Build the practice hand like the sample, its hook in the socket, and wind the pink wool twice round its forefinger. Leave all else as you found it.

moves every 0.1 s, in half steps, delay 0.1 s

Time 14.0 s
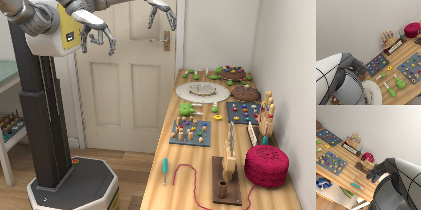C526 R444576515500600500597500478079t511504634i526600635m506600635r489544571e338500502 L502576623500600500402500522104t509510633i525388635m506387635r489387631e487543717

Rt502510500i500490500m500489500
Rt502510500i500489500m500489500
R495496504t502510500i500489500m500489500
R495494504t501509500i500489500m500489500
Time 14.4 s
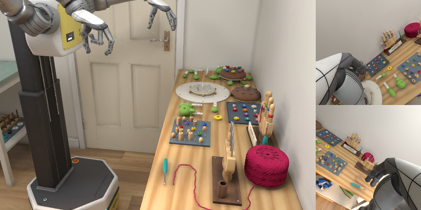C526 R444576515500600500597500478053t513517634i526588635m506585635r489544571e338500502 L502576623500600500402500522104t509510633i525388635m506387635r489387631e487543717

R495494504t501509500i500490500m500490500
Rt501509500i500489500m500490500
R497498503t501508500i500490500m500495500
Rt500502500i500495500m500496500
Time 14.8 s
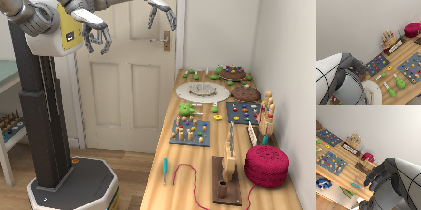C526 R443575515500600500597500478029t515528634i526574635m506572635r489544571e337500502 L502576623500600500402500522104t509510633i525388635m506387635r489387631e487543717

Rt500502500i500497500
Rt500507498i499497499m500495498r500500499 B503498500
Rt500500501i500499500m501500500r500499500 B511493500
Rt500501500i500499500m500499500r500499500 B523485500
